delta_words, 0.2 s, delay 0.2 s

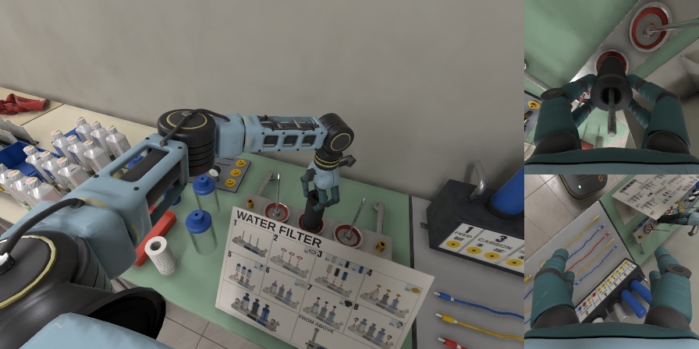R 540 262 -61, -32 88 36, -48 -48 74, 112, tips 19 -66 131, 19 66 131, -19 66 131, -19 -66 131. L 154 529 438, 0 100 0, 38 0 -92, 37, tips 19 26 130, 19 -27 131, -19 -27 130, -19 26 130. Base. Head 34 45. Camera 1516, 0 70 71, 100 0 0

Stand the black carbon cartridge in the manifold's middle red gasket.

R right 0m500500500 L left 1 down 11 tipaway 0 close 15t500487497i500522493m500520494r500479494 B500500500 E500500
